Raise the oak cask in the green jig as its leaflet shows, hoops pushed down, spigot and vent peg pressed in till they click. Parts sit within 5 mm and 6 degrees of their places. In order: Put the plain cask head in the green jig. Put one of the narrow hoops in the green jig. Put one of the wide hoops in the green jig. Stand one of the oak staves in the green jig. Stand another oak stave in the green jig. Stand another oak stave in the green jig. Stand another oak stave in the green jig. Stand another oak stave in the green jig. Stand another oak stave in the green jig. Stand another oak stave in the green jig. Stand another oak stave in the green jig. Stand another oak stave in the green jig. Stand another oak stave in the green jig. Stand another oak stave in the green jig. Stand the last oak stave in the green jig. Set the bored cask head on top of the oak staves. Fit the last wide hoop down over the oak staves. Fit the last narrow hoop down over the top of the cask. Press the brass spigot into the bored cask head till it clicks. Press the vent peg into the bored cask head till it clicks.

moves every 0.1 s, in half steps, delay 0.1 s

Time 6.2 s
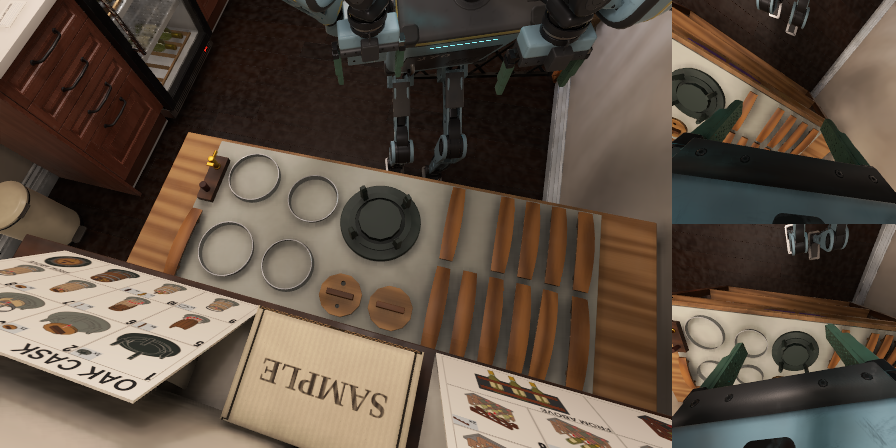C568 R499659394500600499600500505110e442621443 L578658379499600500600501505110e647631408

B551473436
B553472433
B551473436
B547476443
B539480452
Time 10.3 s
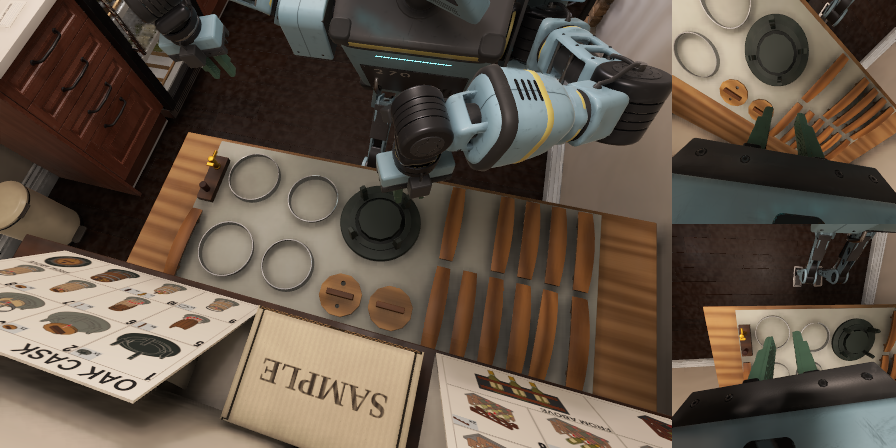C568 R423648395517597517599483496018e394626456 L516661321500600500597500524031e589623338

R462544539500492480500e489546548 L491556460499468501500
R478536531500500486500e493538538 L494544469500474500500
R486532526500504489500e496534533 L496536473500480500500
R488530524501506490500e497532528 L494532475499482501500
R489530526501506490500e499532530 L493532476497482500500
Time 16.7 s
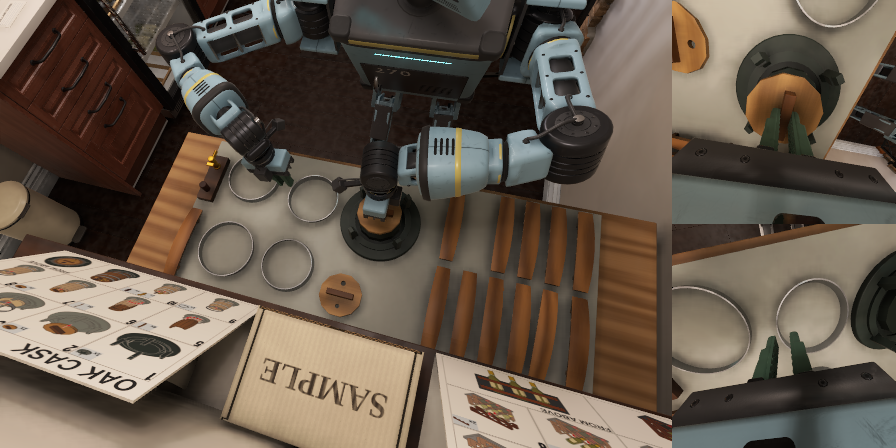C568 R443714363520598494594480473018e389662429 L504707338500600500528500596013e580639334

L499528501
hold
L500502500
hold
hold
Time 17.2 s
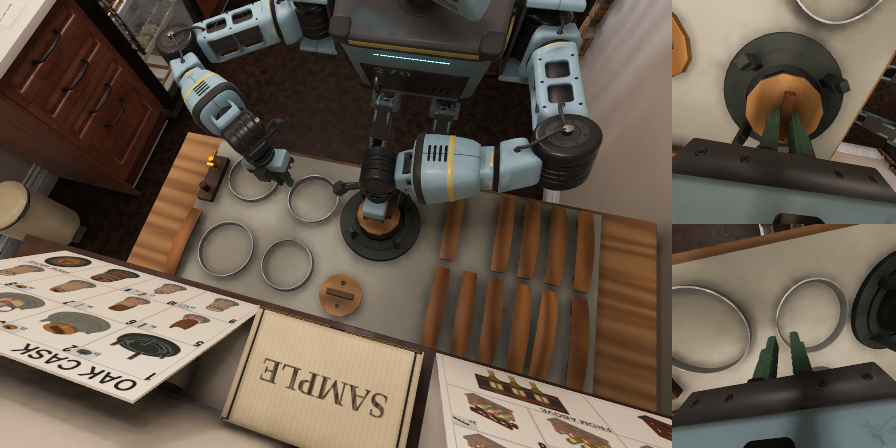C568 R443714363520598494594480473018e389662429 L504714339500600500528500596013e579642333

hold
R494520497500504500500 L504512499
R490542496499506499500 L507526499500502500500
R491550494499506499500 L504528499e499508499
R496546496500504500500 L501520499
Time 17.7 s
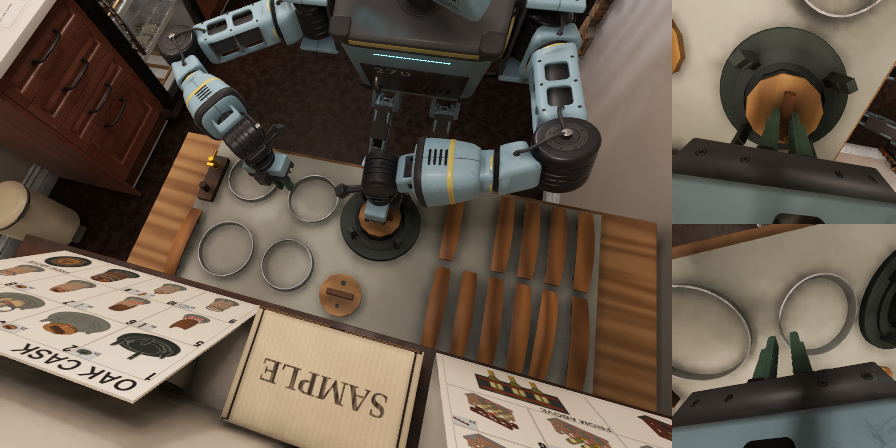C568 R442721362520598493593479470018e389665430 L505718338500600500528500596013e579644333

R503540497
R506534497
R504520499
hold
hold
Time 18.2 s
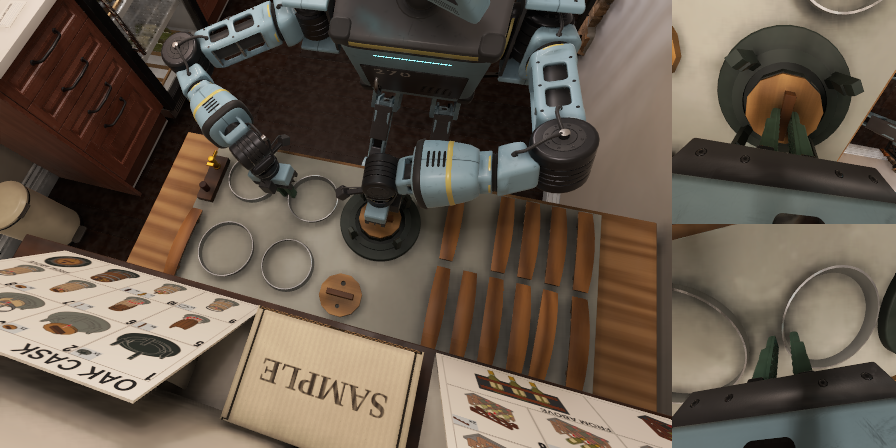C568 R443728362520598493593479470018e390668429 L505719338500600500528500596013e579644333

R500500500 L500500500
hold
hold
hold
R500500500500500500482 L500500500500500500515
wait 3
R500498500 L500498500
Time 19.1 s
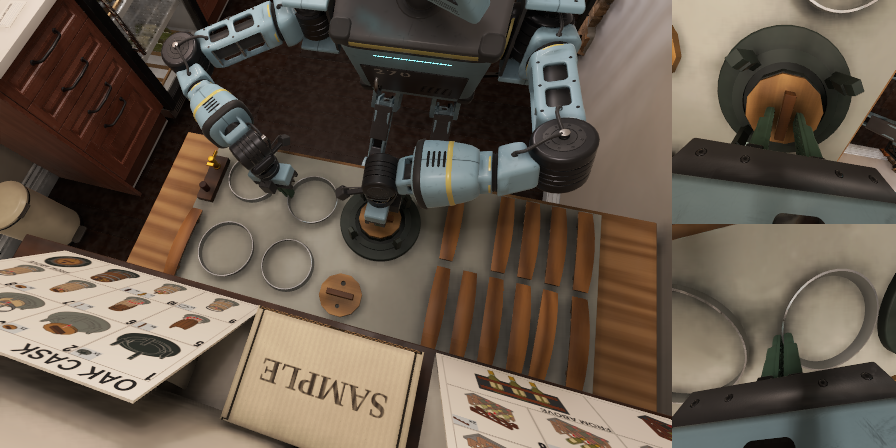C568 R443728362520598494593479469002e390668429 L505719338500600500528500596028e579644333

R500484500 L500484500
R500462500 L501462501
R503432500 L510434498
R506410497 L521412496
R534416486500498500500 L554420491
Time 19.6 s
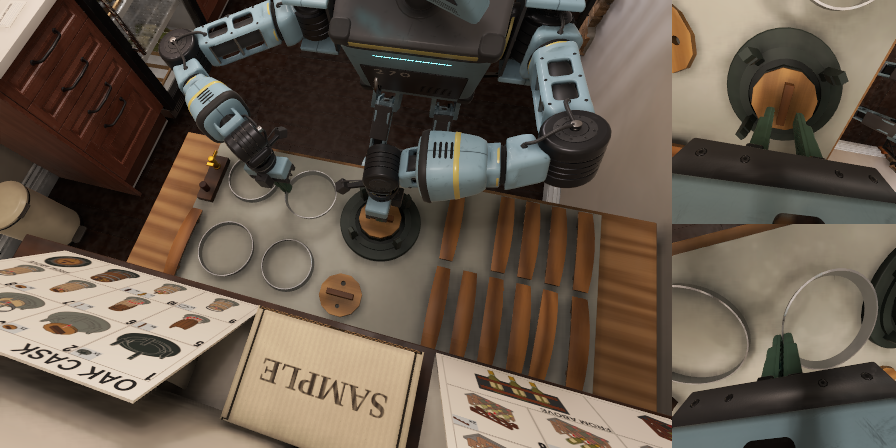C568 R443717362520598493593479470002e389666429 L506708338500600500528500596028e581640333

R569438472 L589442484e595464506
R593462462500498500500e533486406 L610456479
R603482458500498500500e540490402 L613458479
R606494458e550498401 L613456482
R606496458499498499500e557500405 L612456481
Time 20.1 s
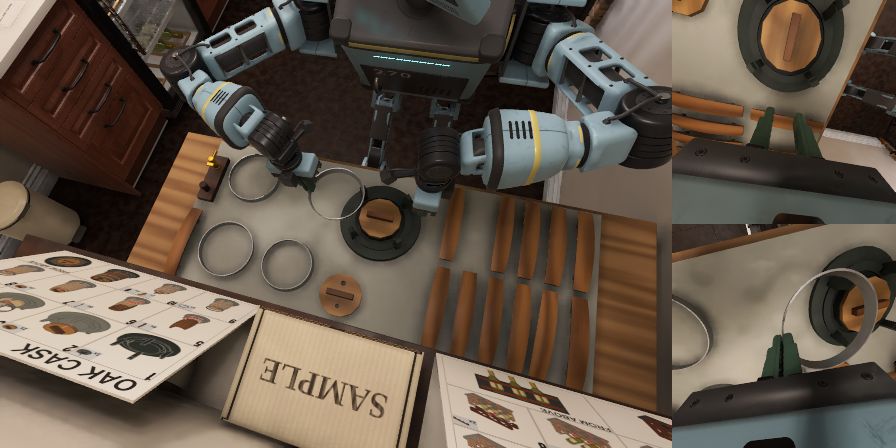C568 R464705353519598494594480471002e396661411 L532693334500600500528500596028e605632336

R601498459e563500413 L612458481
R593500465500498500500e559500426 L612458481
R566510475e548504449 L607458482
R538520487e525510474 L600464483
R514516494 L578468487
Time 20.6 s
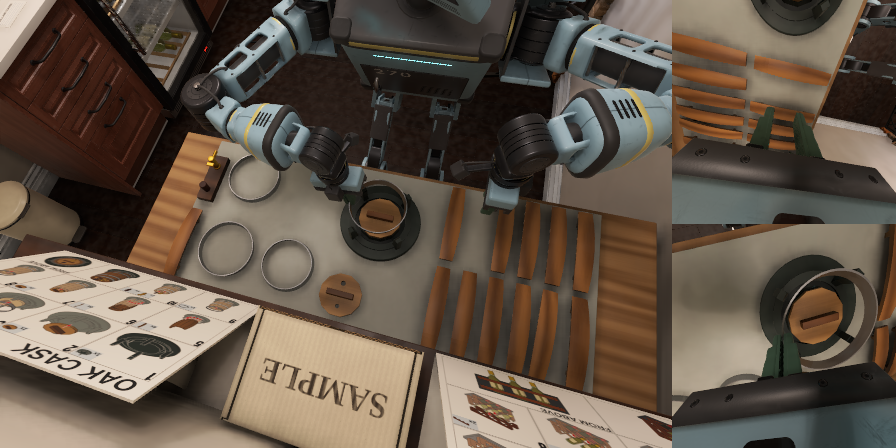C568 R487706344519598494594480472002e412661389 L562681329499600500529500596028e634632347

L552480490
L527488496
hold
L500500500
R500498500500500497500
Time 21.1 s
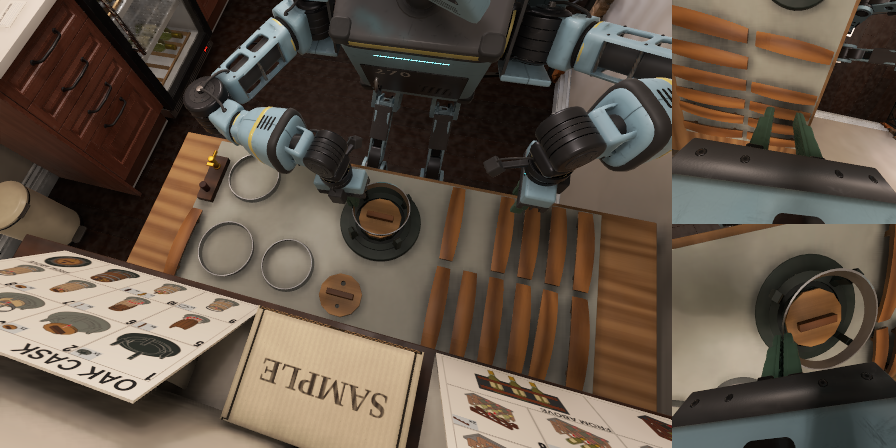C568 R488708344519598494594480472002e413662388 L572678327500600500529500596028e643634353

hold
R500500500
hold
hold
R497512494500498500500
R494526492501498499500
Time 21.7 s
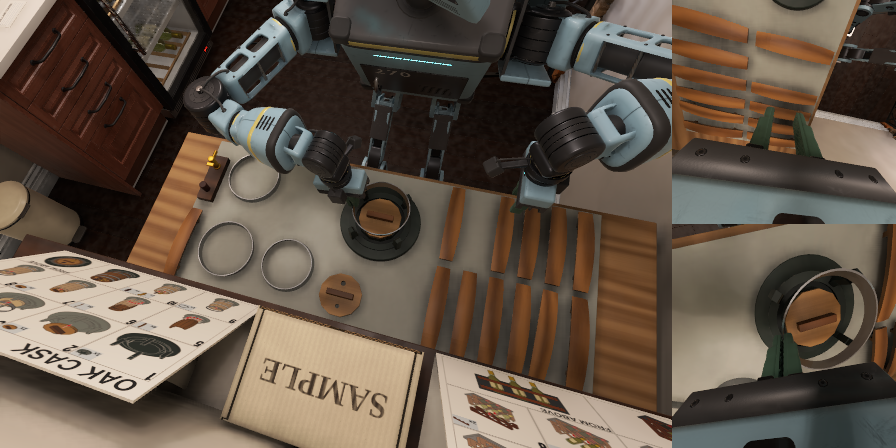C568 R488709343520598494594479473002e413663388 L571678327500600500529500596028e643633353

R497538494
R499544499
R500544500
R500540500
R500530500
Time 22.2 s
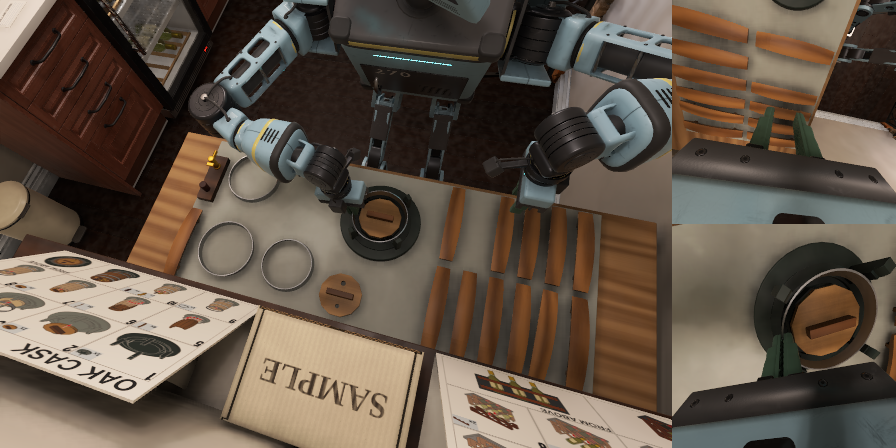C568 R487719342521598495594479473002e413668388 L571678327500600500529500596028e643633353

R500518500
R500508500
hold
R500500500
hold
R500500500500500500510
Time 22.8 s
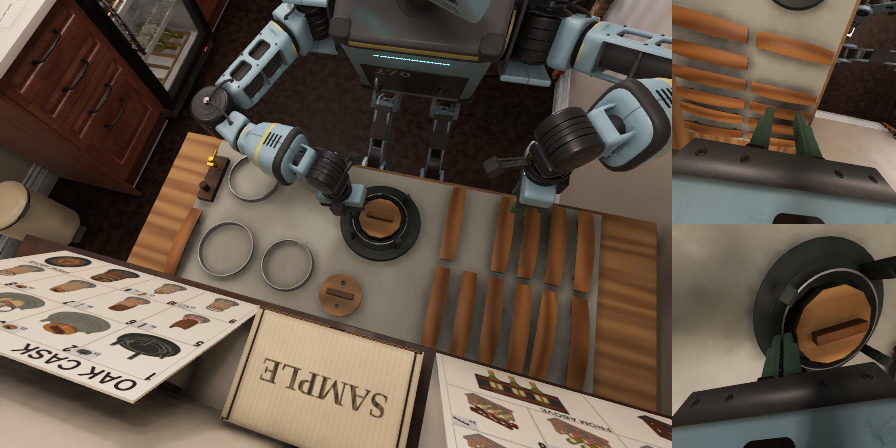C568 R487723342521598495594479473002e413671389 L571678327500600500529500596028e643633353

R497500500500500500506
hold
hold
R500496500
R496480501
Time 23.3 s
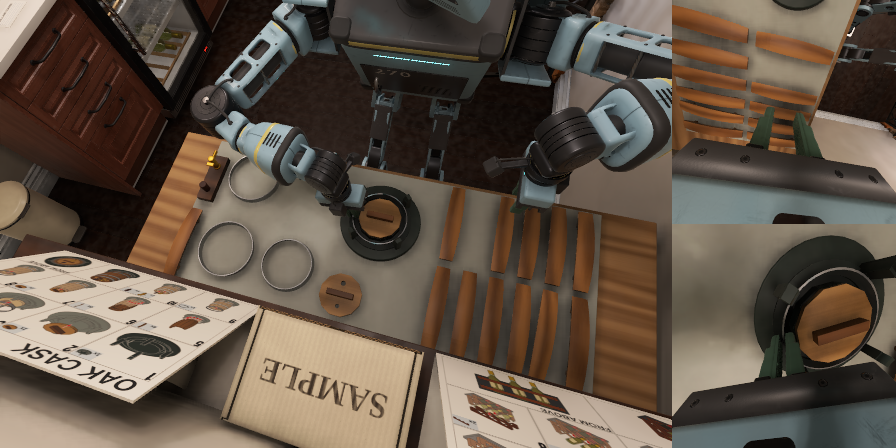C568 R487723342521598495594479473007e413671389 L572678327500600500529500596028e643633353

R493456501500500500511 L500500500
R493430499
R484416493500500503500
R447444479503500508500e490460507
R405484466504500513500e480474520
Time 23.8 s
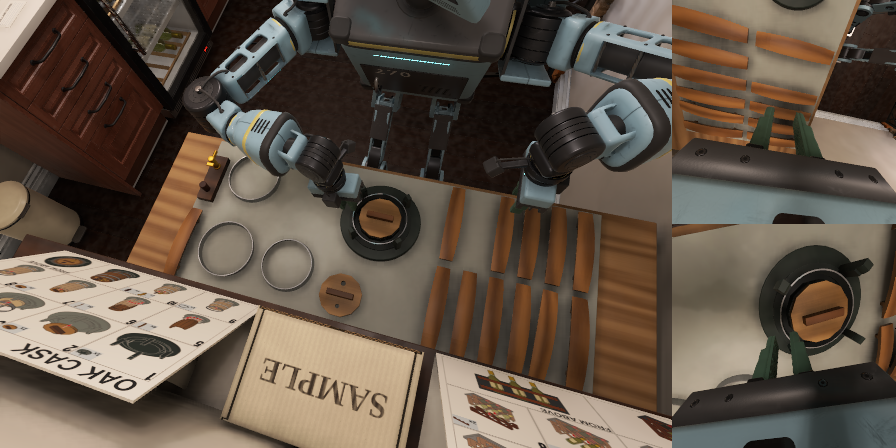C568 R484707341519598495594480473018e412664389 L572678327500600500529500596028e643633353

R385510460504500516500
R384516459504500516500
R385516460504500516500
R384516459503500517500
R384516459502500516500
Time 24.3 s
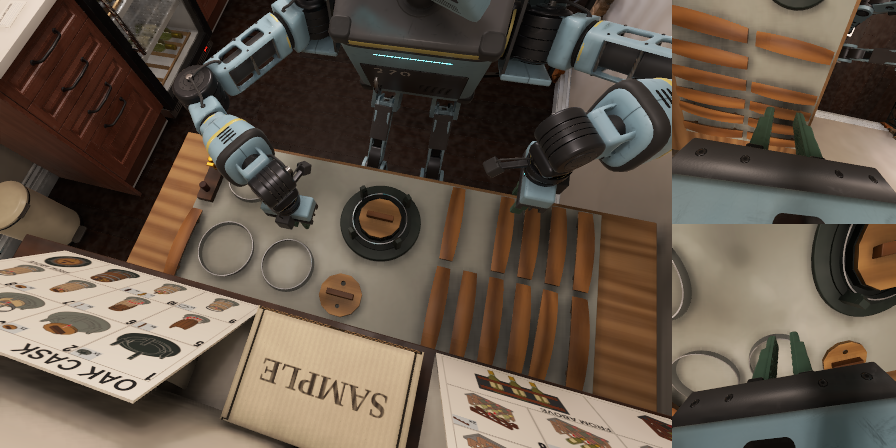C568 R453710331506600499596494472018e407660394 L572678327500600500529500596028e643633353

R384516459502500516500
R391514460504500516500
R403512464503500514500
R426510472502500513500
R450506482500500508500
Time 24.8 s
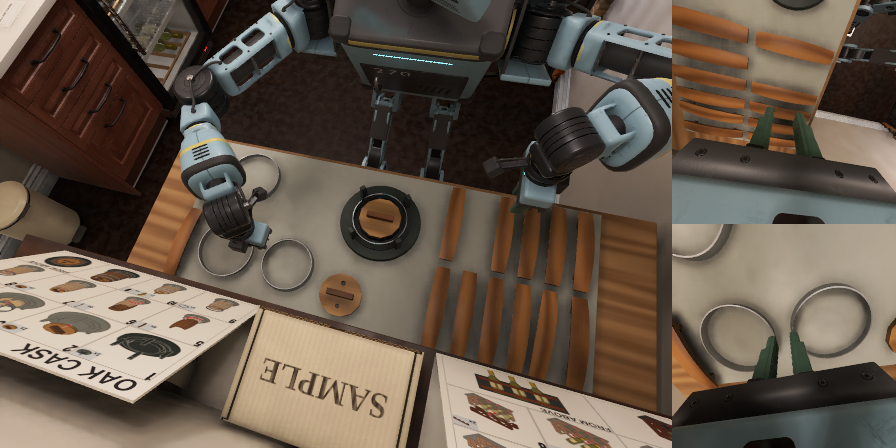C568 R423713321493600503596508472018e407660394 L572678327500600500529500596028e643633353

R476502490
hold
hold
hold
hold
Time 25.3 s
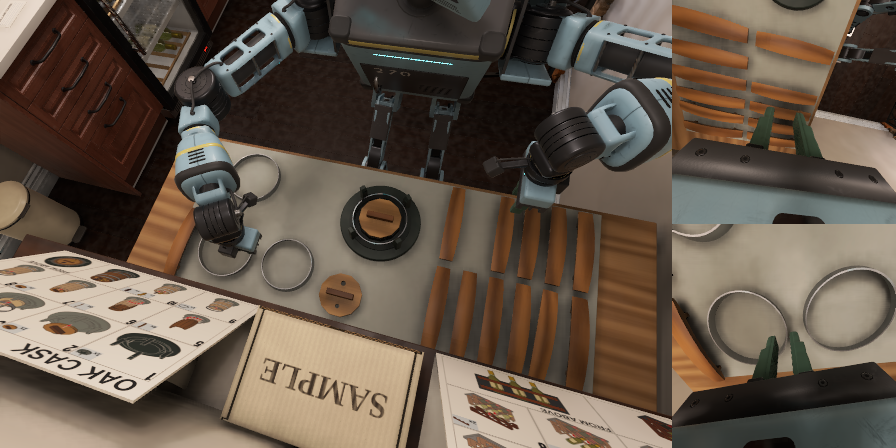C568 R419714319490599503596510472018e408660393 L572678327500600500529500596028e643633353

hold
R500522497
R499542496501498501500
R499550499501496501500
R499546499
R496542501
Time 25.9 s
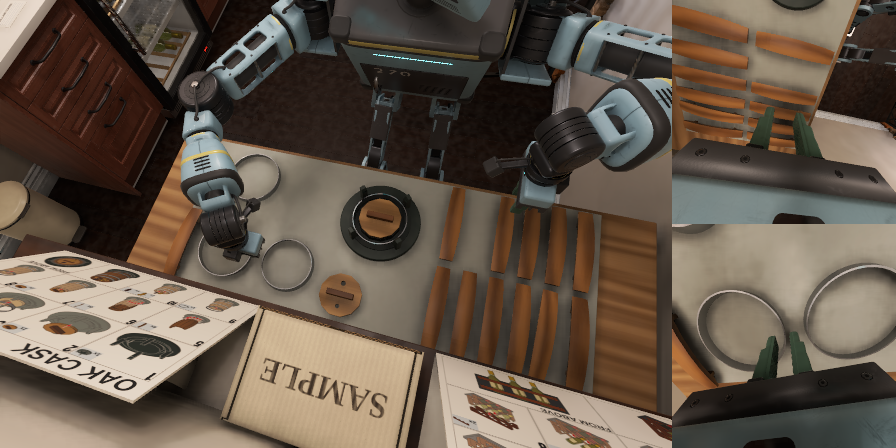C568 R419722318490599503596511474018e409664392 L571678327500600500529500596028e643633353

R496534501
R499520501
hold
hold
hold
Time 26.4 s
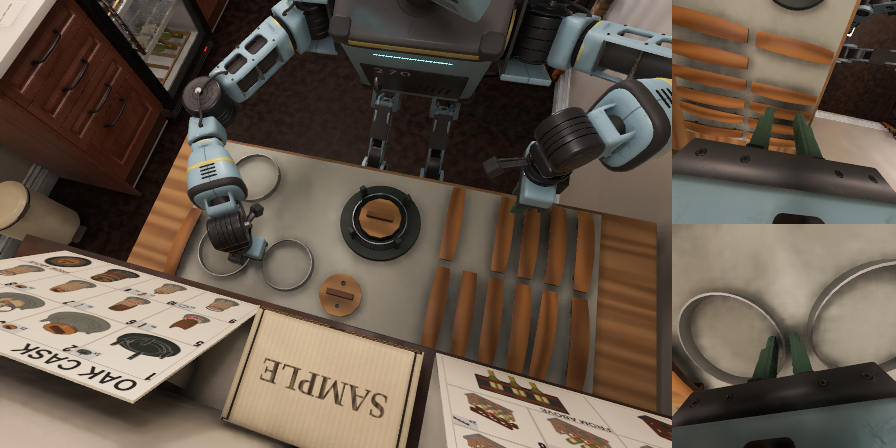C568 R418728319490599503596511474018e409667392 L572678327500600500529500596028e643633353

R500498500500500500482
hold
hold
hold
R500488500
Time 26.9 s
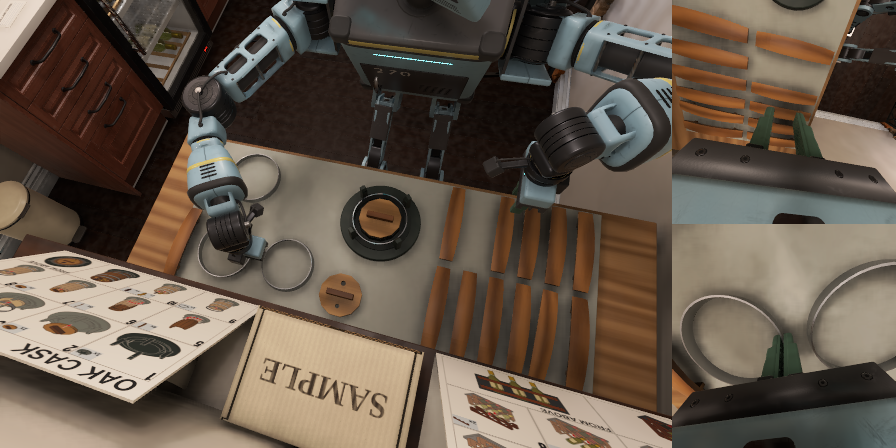C568 R418728319489599503596511474003e409666392 L571678327500600500529500596028e643633353

R500464500
R517442503499500499500
R550430507e500462494
R579438511
R606456515
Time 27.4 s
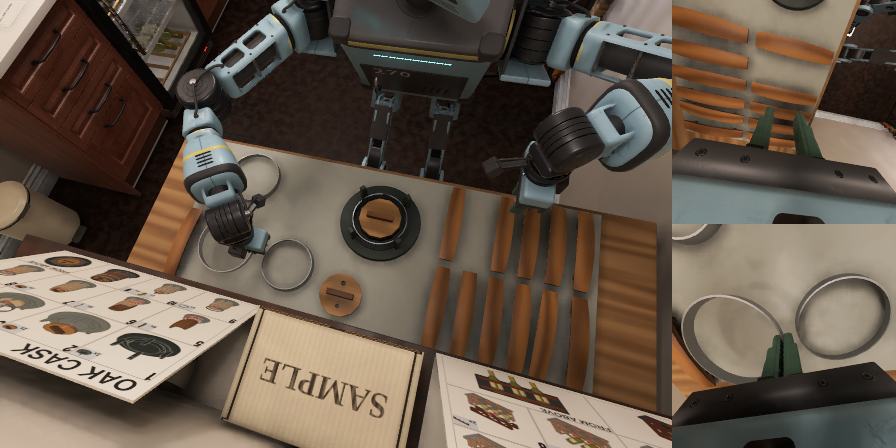C568 R425716320490599502596510474003e408661392 L571678327500600500529500596028e643633353

R620472517
R622478519
R622478519
R623476517
R620478517500502500500
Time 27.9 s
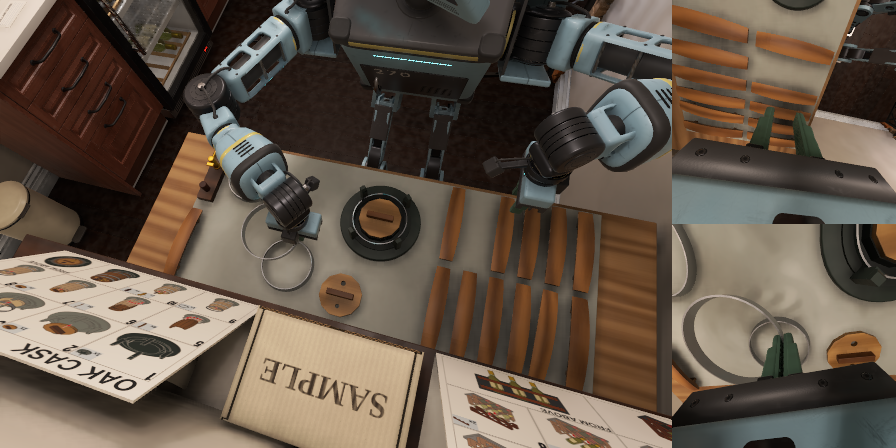C568 R458708324490599502596510474003e415658385 L571678327500600500529500596028e643634353

R620480517
R622484519
R623488517
R626492517e582486460
R623496517e586490464
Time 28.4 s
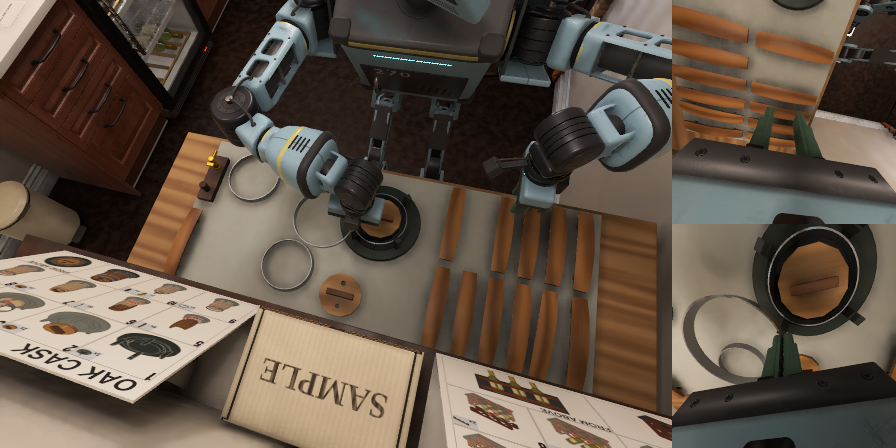C568 R492704329490600502596510473003e432656374 L571678327500600500529500596028e643634353

R618498517500502500500
R613502516
R591508513
R557520508
R523522503
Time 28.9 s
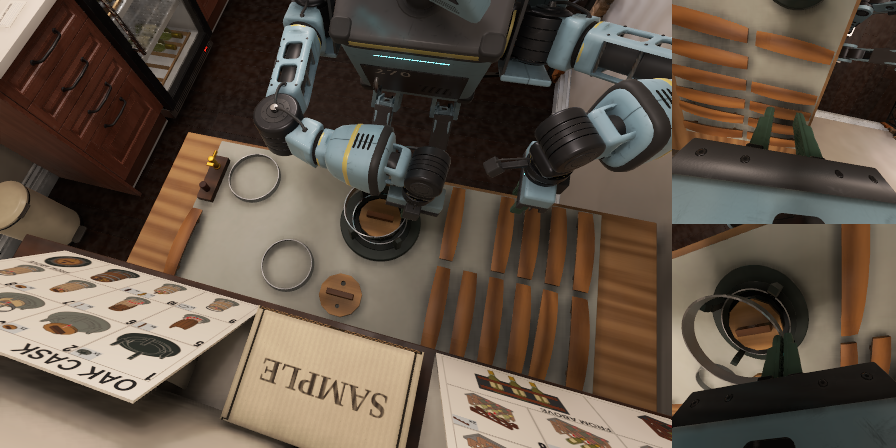C568 R520705333490599503596510472003e456655366 L572678327500600500529500596028e643633353

R506512500
R500502500
hold
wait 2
R499514499504502504500
R499526496504502507500
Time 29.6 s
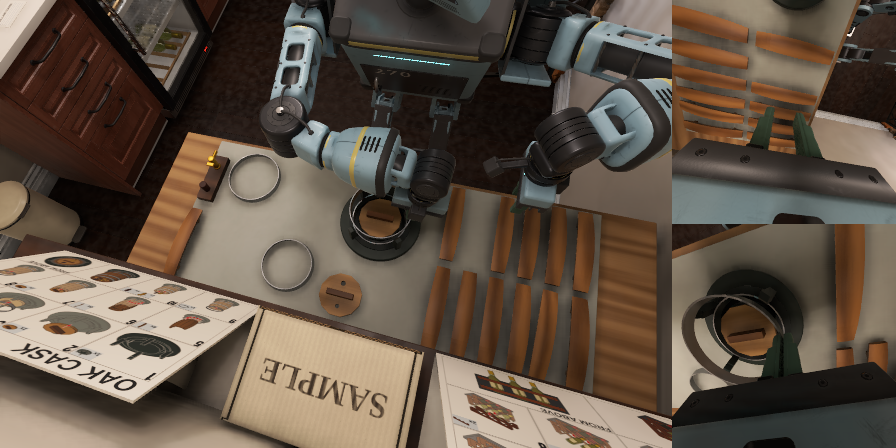C568 R522707333491600503596510472003e458657365 L572678327500600500529500596028e643633353

R499528496503502506500
R499520499
R500510500
hold
hold
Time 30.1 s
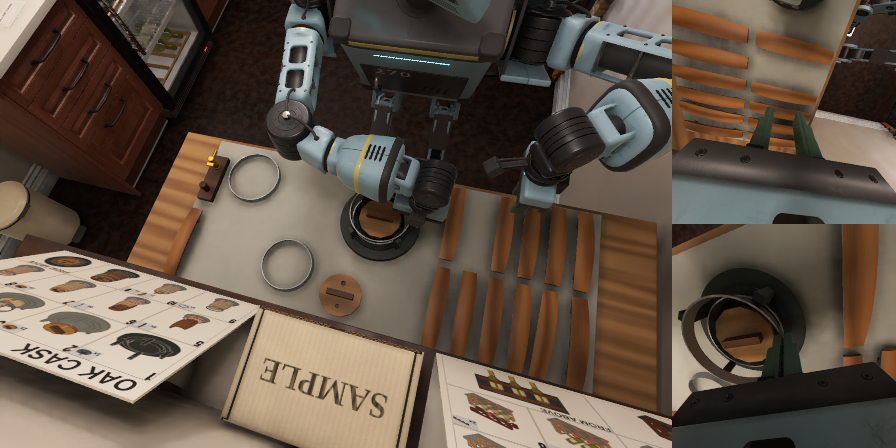C568 R522713332487599505595514471003e460659365 L571678327500600500529500596028e643633353

R500500500500500500510
hold
hold
hold
R500496500 L500502500500502500524
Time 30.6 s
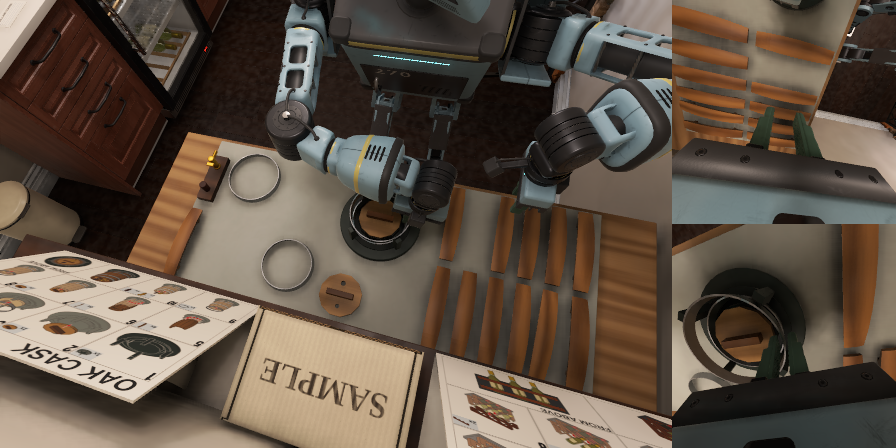C568 R522713332487599505595513471013e460659365 L572678327500600500529500596028e643633353

R503480500 L493510501500514500500
R499460501 L486522506500528500500
R469452512500500497500 L477534509500546500500
R435452523499500496500e422460516 L470544510500560500500
R408456533499500496500e401454526 L465550513500570500500
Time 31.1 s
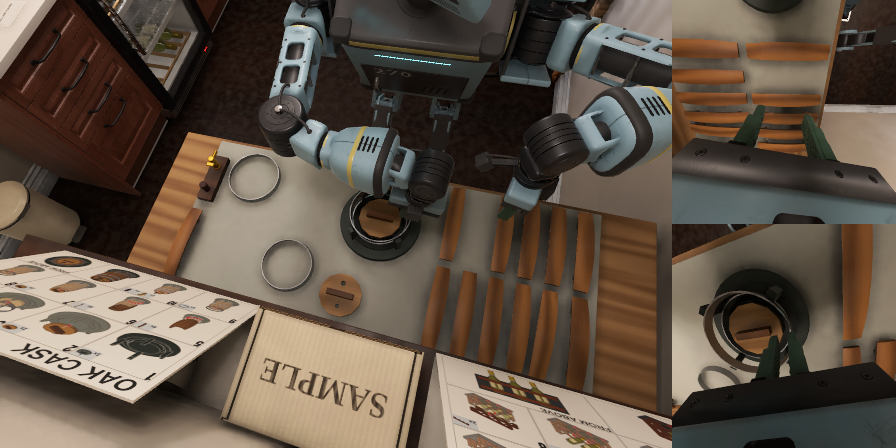C568 R515703335489599504595512471013e452653366 L567685329500600500558500581052e641636350

R397462539499500496500e389464539 L463552514500574500500
R393466541499500496500 L465554513500574500500
R393464541499500496500 L465554513500572500500e472514478
R393464541501500496500 L466554514500572500500
R390464543501500496500 L465554516500574500500
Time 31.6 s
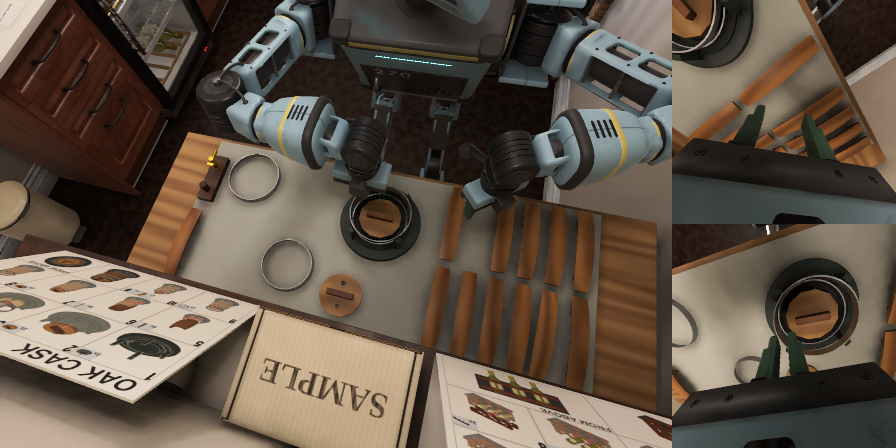C568 R490694345493600502595507471013e428648377 L558698332500600500595500532052e635640345

R393466543499500496500 L466550514500570500500
R393466541499500496500 L470544510501562501500
R394464539499500496500e426494590 L477534509501548501500e480514486
R394464539499500496500e433494594 L486524506500532500500e484504490
R400466539500500497500e443498592 L493512504500516500500
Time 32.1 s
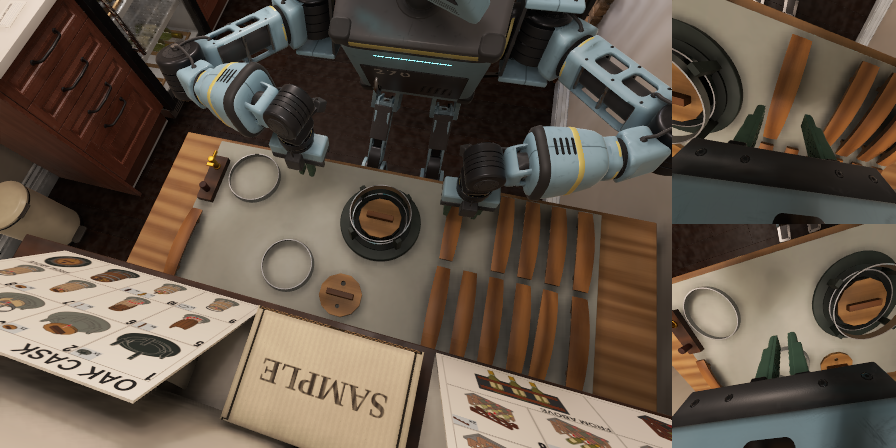C568 R460684356498600500596502471013e404647399 L551710335500600500597500476052e628646339

R410472535500500497500 L499504501500506500500
R432476526500500497500
R455484517
R477492509
R493498501
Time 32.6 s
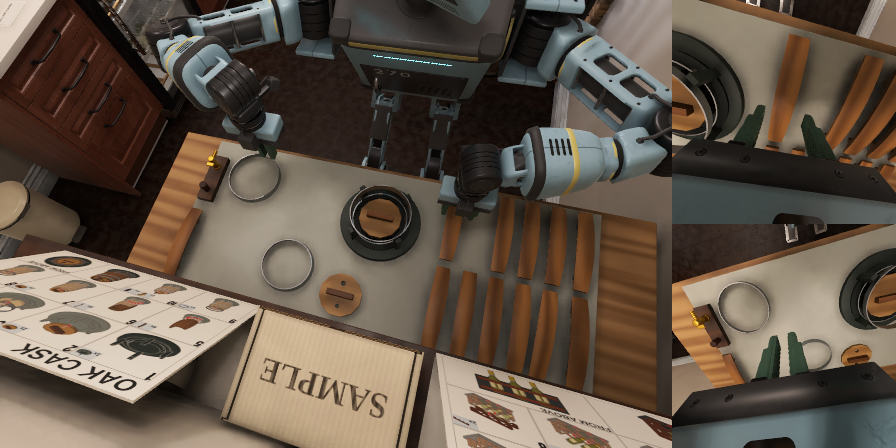C568 R441678364501600500596499471013e393647418 L550711335500600500596500472052e627647339

hold
hold
hold
L500522500
L500546500
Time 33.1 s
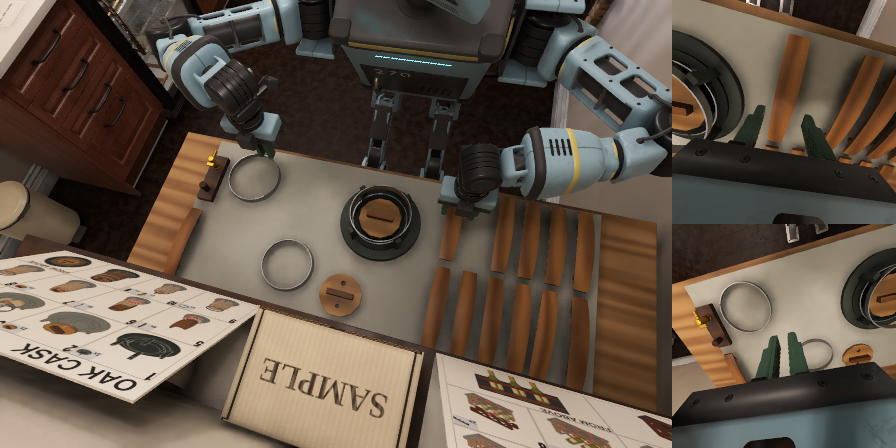C568 R441678364500600500596500471013e393647419 L550711335500600500596500472052e627647339

L501556499
L501552499
L500544500
L500536500
L500522500
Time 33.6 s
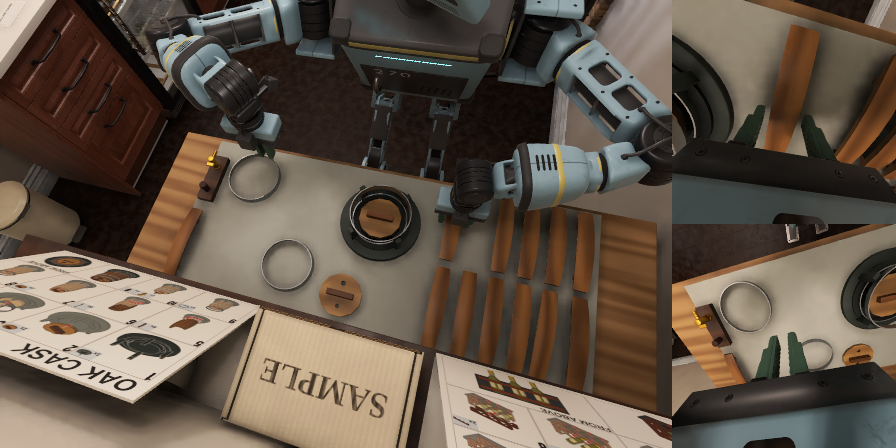C568 R441678364500600500596500471013e393647419 L550725335500600500596500472052e626654337

hold
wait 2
L500498500500500500460
L500500500500500500460
L500500500500500500460
hold
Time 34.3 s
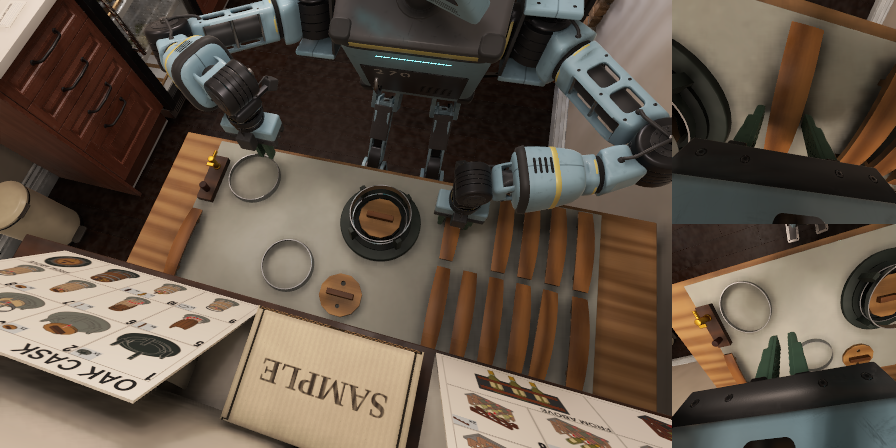C568 R441678364500600500596500471013e393647419 L550726335500600500596500472052e625655337

L500500500500500500460
L500500500500500500490
R507498499501506499511 L500486500500500500490e501486501
R518494496504518499500 L500464500500500500490e503476503
R535490493507534499500 L500436500504494501500e513468507
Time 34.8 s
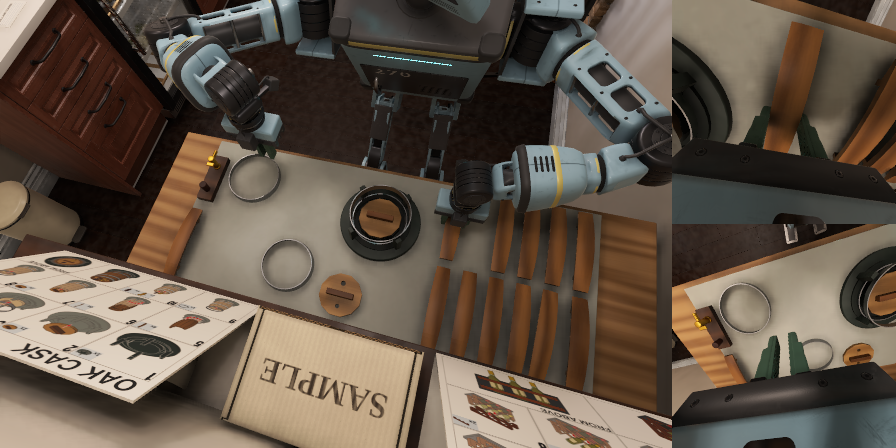C568 R443677363501600501594500465024e394646417 L550723335500600500596500472037e626652338

R552486490513548498500e525464460 L500410503513482507500e520464514
R566480487514558497500e532456453 L500404503521468513500e530470515
R572480487516566496500e536466449 L500426508533454518500e540490519
R573480485516568496500e536472452 L499446507538444524500e545504525
R575480484517568497500e538474453 L497458506540440525500e551514528
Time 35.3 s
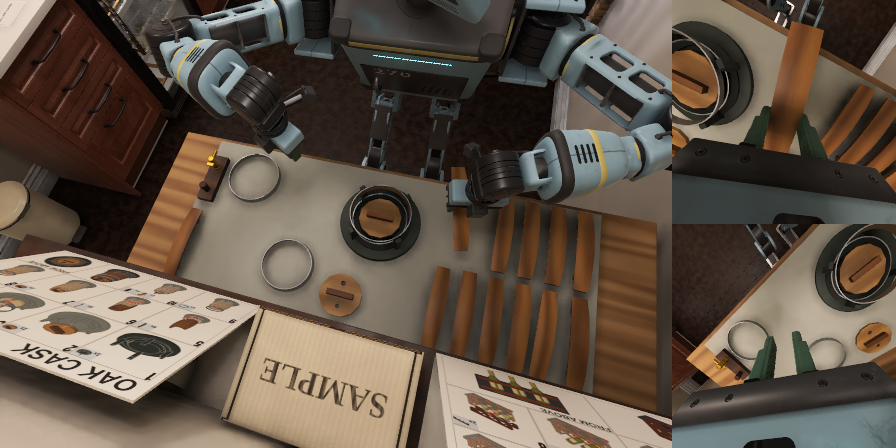C568 R460673360508599513562505421024e402637405 L550702337483596520598516507037e635647343

R576480482517568497500e538474459 L497462506540442525500e551518531
R576478482516568496500e536472466 L497462506540442525500e548518533
R575478484516568496500 L496462504540442525500e548516536
R575478484516568496500 L496460501541442526500
R575480481516568496500 L497462500540444525500
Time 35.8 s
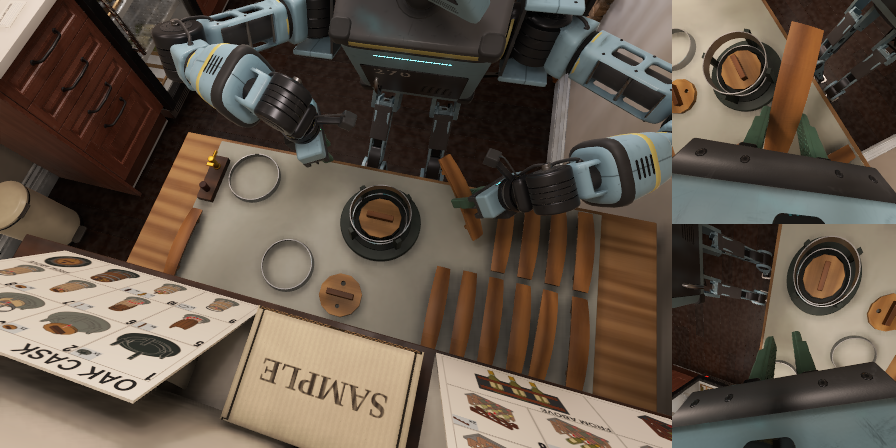C568 R479667356521596518510517402024e411631396 L549692338449579534577524560037e646651350

R576480479516568496500 L497460497540442525500
R575478481516568496500 L497462497538444524500
R575478481517568497500 L499462496537448522500
R576478479517568497500 L500468497531456520500
R575480478516568496500 L500478497523468514500
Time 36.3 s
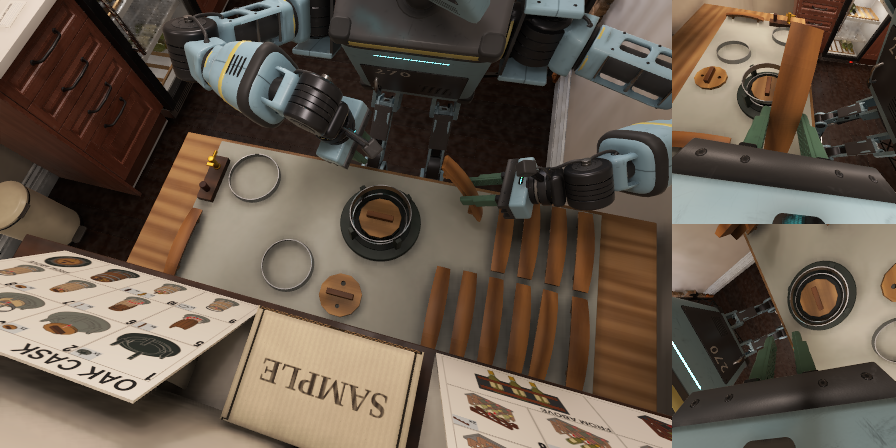C568 R500661350535592515451532419024e420625390 L549682337419553523531507595037e658656363

R573480480516568496500 L500486497513480510500
R573480480516570496500
R573480477516570496500
R573480477516568496500
R569480478516564496500
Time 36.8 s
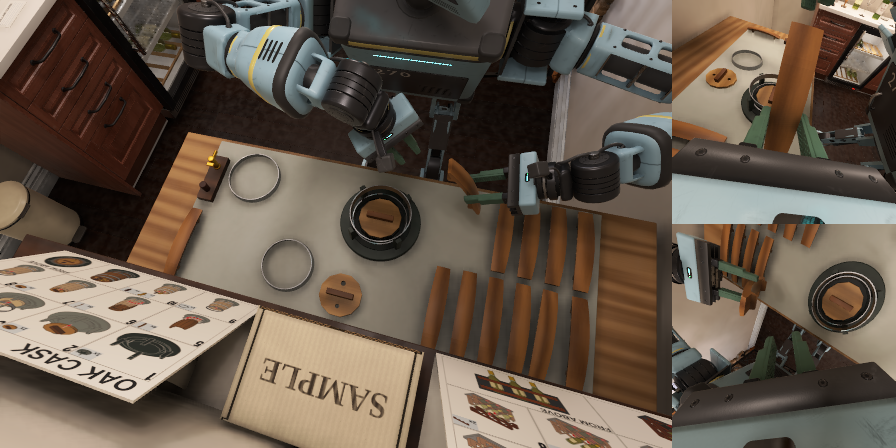C568 R522655343546589501414544476024e434615387 L549679336413547517519500598037e662657368

R563480478514562497500
R552484484513552498500e544474498
R537490488508536497500e528494491
R521494493506522497500e514504491
R507498496e504504496
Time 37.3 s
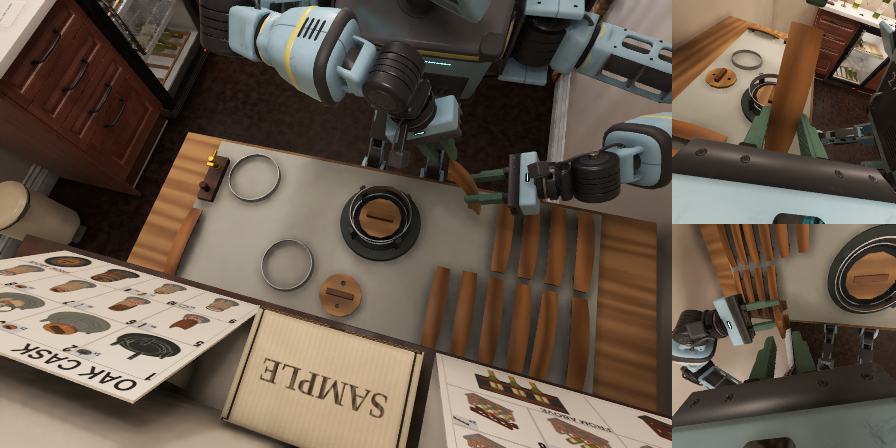C568 R534652340546588491413547515024e444609386 L549679336413547517519500598037e662657368

Re501502499
hold
hold
hold
R506514497
R513526493499500499500
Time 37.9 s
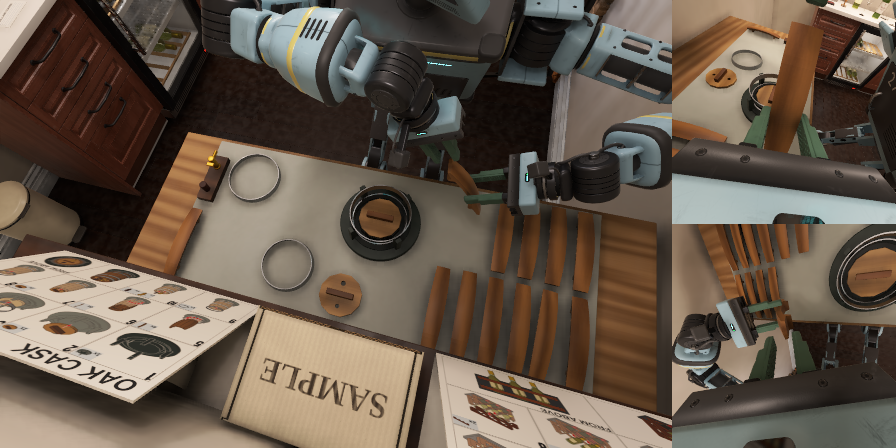C568 R535652339546588491414547517024e445610385 L549679336413547517519500598037e662657368

R518534493
R518534493
R516530496
R513524498
R507514499
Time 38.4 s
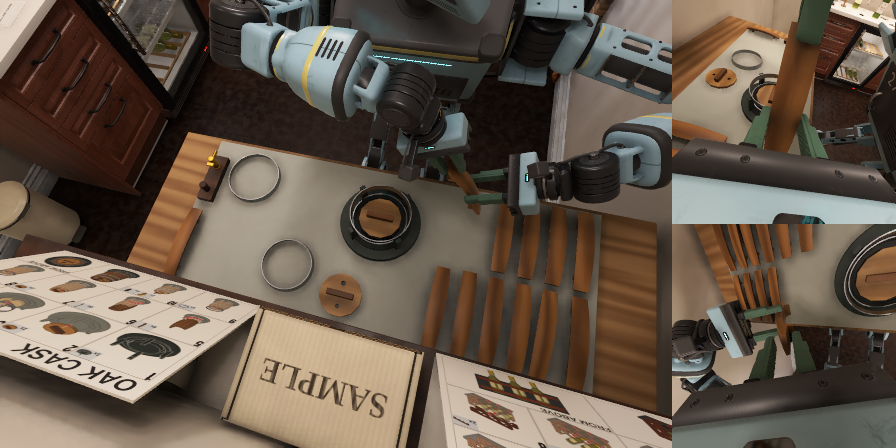C568 R539660338547588491414548517024e447613382 L549679336413547517519500598037e662657368

R503504500500500500476
R500500500
hold
hold
L500500500500500500517
hold
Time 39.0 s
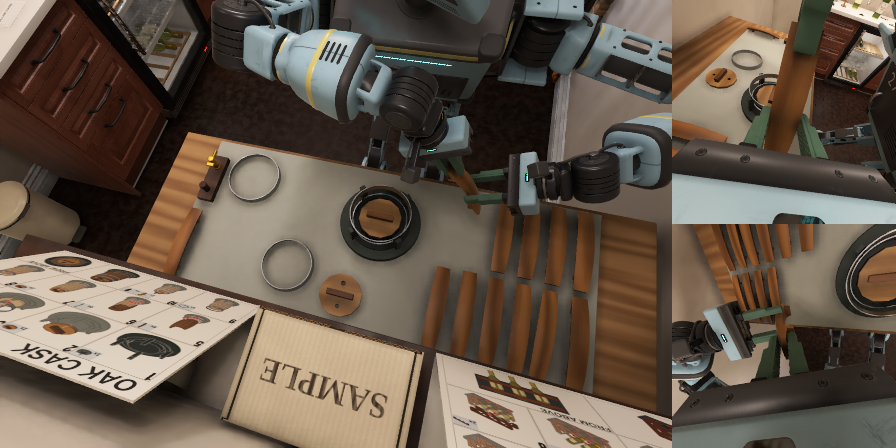C568 R540662337547588491414548517012e448613381 L549679336413547517519500598037e662657368

hold
hold
R497500500500498500500 L503498500
R477500500499492501500 L517490497
R458498498496484501500 L532484490501496499500
